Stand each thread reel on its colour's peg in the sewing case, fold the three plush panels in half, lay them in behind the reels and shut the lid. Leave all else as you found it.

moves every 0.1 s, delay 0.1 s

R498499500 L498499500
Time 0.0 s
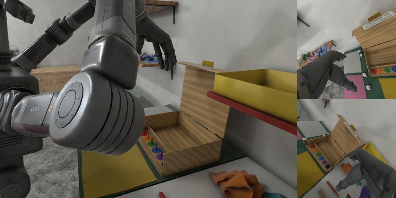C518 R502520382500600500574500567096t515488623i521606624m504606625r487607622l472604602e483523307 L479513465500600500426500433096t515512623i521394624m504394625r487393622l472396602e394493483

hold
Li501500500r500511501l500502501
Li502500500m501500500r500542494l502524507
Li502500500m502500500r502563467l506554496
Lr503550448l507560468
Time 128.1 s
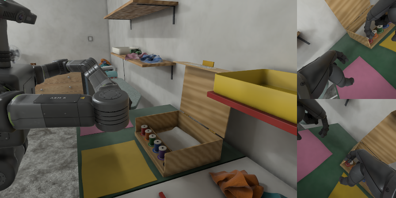C518 R464584459498600506581498558057t515511624i524583625m506583625r490540566l478539559e475545366 L448584499503600493401502486058t515490625i524417625m506417625r490460566l478461559e361543547

R471510530500500501500e491503541 L471511530
R472511530 L472511529500500501500
R478510524 L477510524
R484507517500500500500 L484507517500500501500
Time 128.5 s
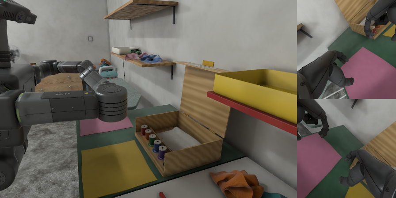C518 R453588472497600506581499558057t515511624i524583625m506583625r490540566l478539559e473547383 L437588512502600493401501486058t515490625i524417625m506417625r490460566l478461559e343544547

R492503508 L492503508
hold
hold
hold
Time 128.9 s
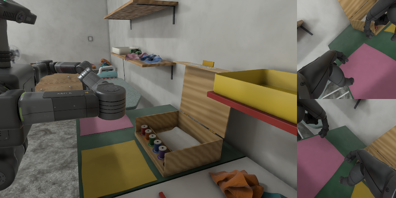C518 R450590476497600506581499558057t515511624i524583625m506583625r490540566l478539559e471548389 L434590516501600493401500487058t515490625i524417625m506417625r490460566l478461559e336544546

L499499499
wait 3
R499499498
R500499497 L501499497
R500499497
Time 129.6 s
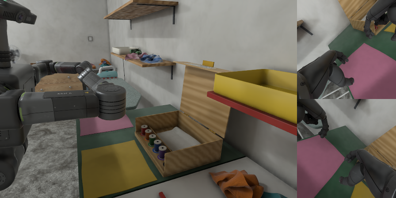C518 R450590476497600506581499558057t515511624i524583625m506583625r490540566l478539559e471548389 L434590516501600493401500486058t515490625i524417625m506417625r490460566l478461559e336544546

hold
hold
R495505503 L495505503
R490513508 L490512508
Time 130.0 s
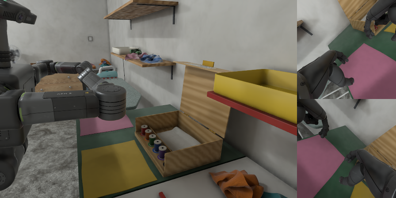C518 R450590475497600506581499558057t515511624i524583625m506583625r490540566l478539559e471548388 L435590515501600493401500486058t515490625i524417625m506417625r490460566l478461559e337544546

R485522512 L485521512
R484526513500499500500 L484526513
R486530511e491514514 L486529511
R490531508 L490530509
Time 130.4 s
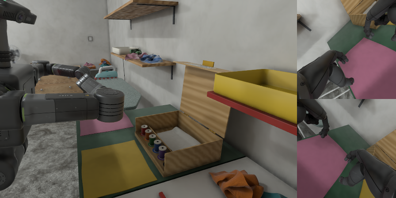C518 R446598480496600506581500559057t515511624i524583625m506583625r490540566l478539559e468553394 L430598520501600493401500487058t515490625i524417625m506417625r490460566l478461559e330544544

R495532505 L494532505
R497532503 L497532503
R499526501 L499526501
R499519500 L499519500
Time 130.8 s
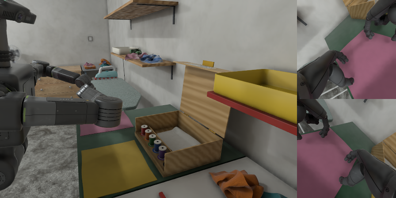C518 R443612483496600505581500559057t515511624i524583625m506583625r490540566l478539559e465559397 L427612523501600493401500487058t515490625i524417625m506417625r490460566l478461559e329545544

R499509499 L500509498
hold
hold
hold
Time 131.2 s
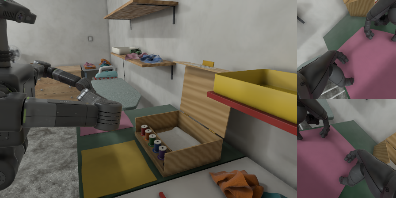C518 R443616483496600506581500559057t515511624i524583625m506583625r490540566l478539559e465562397 L427616523501600493401500487058t515490625i524417625m506417625r490460566l478461559e330546544

R500500499 L499499499
R500501499 L499501499
R500502499 L499502499
R500503499 L500503499
R500503499 L500502499
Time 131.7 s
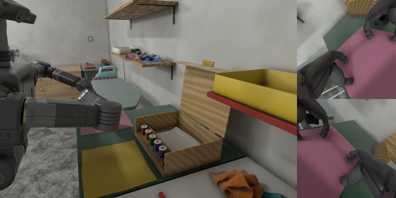C518 R443617483496600506581500559057t515511624i524583625m506583625r490540566l478539559e465563397 L427617523501600493401500486058t515490625i524417625m506417625r490460566l478461559e330546544

R499503499 L500502499
R499503499 L500503499
Lm500499500
hold
Rt501499500
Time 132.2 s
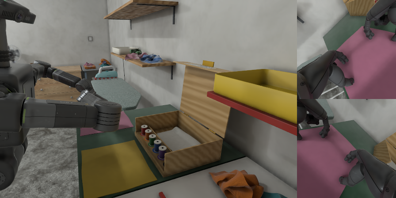C518 R443618483497600506581499559057t515511624i524583625m506583625r490540566l478539559e464563397 L427618523502600493401501487059t515491624i523417625m506417625r490460566l478461559e330546544

Ri499501500
Rm500501501 Lt500499500
Lm500498501
hold
Ri500500501 Lt501498500
Rt501503501i500497501m500498501 Lt500497500i500503500m500502501
Rt500505500i501495500m500495500 Lt500495500i500505500m500505500
Ri501497499 L500502499
Ri500496500m500495500 Li500505500m500505500
R500502499t500505500i500495500m500495500 Lt500495500i500505500m500505500
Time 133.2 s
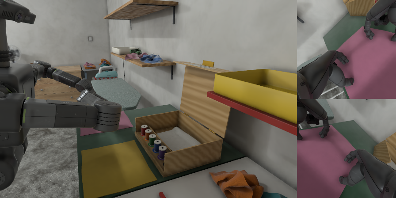C518 R443618483497600506581499559054t515512624i524580625m506582625r490540566l478539559e464563397 L427618523502600493401501487055t515490624i524421625m506419625r490460566l478461559e330546544

Li500505500m500505500
Ri500495500m500495500 Lt501500500i500505500m500505500
Rt500505500i500494500m500495500 Li500505500m500505500
Ri500494500 L499502499i500505500m500505500
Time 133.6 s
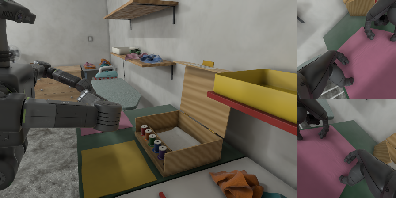C518 R443617484497600506581499559049t515514624i524576626m506580625r490540566l478539559e464563397 L427617523502600493401501487051t515489624i524425625m506422625r490460566l478461559e330546544

R500503498i500494500m500495500 Lt500499500i500506500m500505500
Rt500505500i500494500m500495500 Li500506500m500505500
Ri500493500m500495500 Li500506500m500505500
Rt500506500i499493500m500495500 Li500507499m500505500
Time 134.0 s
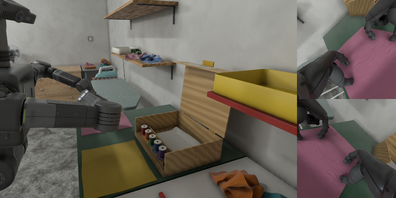C518 R443617484497600506581499559044t515515625i524571626m507578625r490540566l478539559e464563397 L428617523502600493401501487048t515490624i524430626m507425625r490460566l478461559e330546544

Ri499492499m500495500 Li500508499m500505500
R500502498t500506500i499491499m500495500 L498503499m499505500
Rt501507500i500491499m499495500 Li500506500m499506500
R500503499i500493499m499495500 Li500505500m499501500
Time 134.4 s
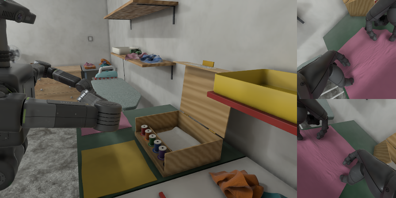C518 R443617484497600506581499559036t514517625i524563626m507573625r490540566l478539559e464563397 L428617523502600493401501487042t514490624i524438625m507429626r490460566l478461559e330546544

R500503499t500508500i500494500m499494500 Li500505500
Rt500508499i500495500 L498503500i499506500
Rt500509499i500494500m500499500 Li499506500
R500503498t500509499i500494499 Li499507499
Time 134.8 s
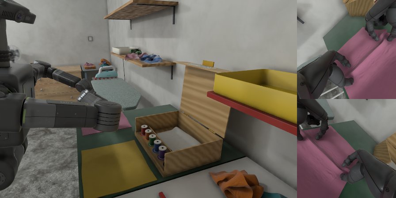C518 R443617484497600506581499559026t515522625i524555626m506571626r490540566l478539559e464563397 L428617523502600493401501487039t514489624i524443626m506429626r490460566l478461559e330546544

Ri500494499 Li500508499m500501500
R500502498t500506500i499495499 Li500507498
Rt500506500 L499502500t501488499i499504498m500505498
Rt500507499 Lt503471495i496509495m499513496r500500498l501499498
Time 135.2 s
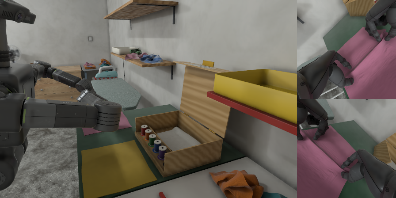C518 R443617484497600506581499559017t515528625i524549625m507571626r490540566l478539559e464563397 L428617523502600493401501487035t514489624i524451625m507429625r490460566l478461559e330546544

Rt500508499 Lt504456487i495515492m499520492r500500497
Rt500508499 Lt504460485i495517492m499519493r500500497l501500497
Rt501510498i499496499m500495499 L500501499t504467486i495517492m499514495r500500497l500500498
Rt503526490i496488495m499487496r500500498l501501498 L500502499t504466485m500509498r500500497l500500498
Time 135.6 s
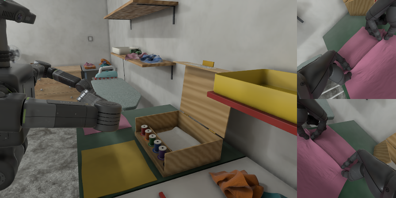C518 R443617484497600506581499559013t515531625i524548625m507571626r490540566l478539559e464563397 L427618523501600493401501487006t516471622i521456623m506444620r490460564l479460558e330546544

R501503499t505539480i493481490m499480492r500500497 Lt504464483i494517490m500509497r500500497l500500498
Rt506542477i491479489m499481492r500500497l501501497 Lt505462482m500510496r500500497l501499498
R501502499r500500497 Ll500499498
Rr500500497l500500498 L500502499t504462482m498511496r500499497l500499498
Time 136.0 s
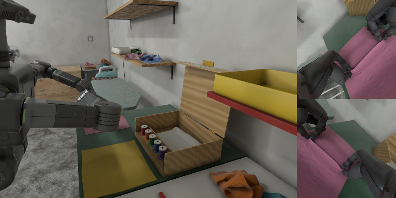C518 R443618483496600506581499559001t514537624i525548625m506559622r490540563l479540557e464564397 L427618523502600493401501487002t516470623i523455624m507450620r490460560l479460554e330546544

R501503499t506540478i491480489m499489495r500500497l500500498 Lt504461481l500500498
Rr500500497l500500498 L500502499m499512495l500499498
Rm500488494l500501498 Lr499499499
Rt507539477r500501497l500501498
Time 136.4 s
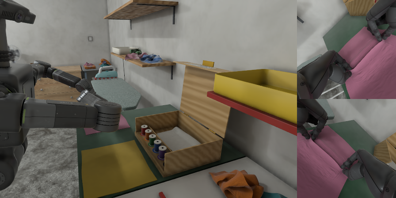C518 R443618483496600506581499559000t514538623i525548625m505559622r490540560l479540555e464564397 L427618523502600493401501487000t516469623i523454624m503452620r490459557l479459552e330546544

Rm500487494l500501498 L500502499t504461481m501510494r500499499
R502502499l500501498 Lr500498499
Rr499501499
hold
Rr500502499 Lm500511494
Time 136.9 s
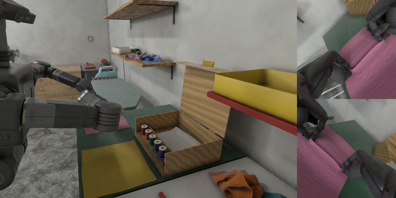C518 R443618483496600506581499559000t514539623i525549625m507559622r490542556l478542551e464564397 L427618523502600493401501487001t516469623i523454624m505452621r490457556l478458551e330546544

R501503499 L500502499
hold
hold
R501502499
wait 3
R501503499
hold
hold
R501502499
hold
hold
R502495499 L500495499t504460480
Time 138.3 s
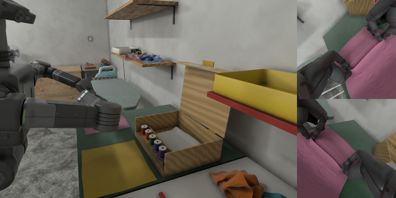C518 R443618483496600506581499559000t514539623i525549625m507559622r490543556l478542551e464564397 L427618523502600493401501487001t517469623i523454624m506452621r490457556l478458551e330546544

R502487499 L500486499
R502477499 L501476499
R500470499 L500470499
R500465498 L501466498m499512493
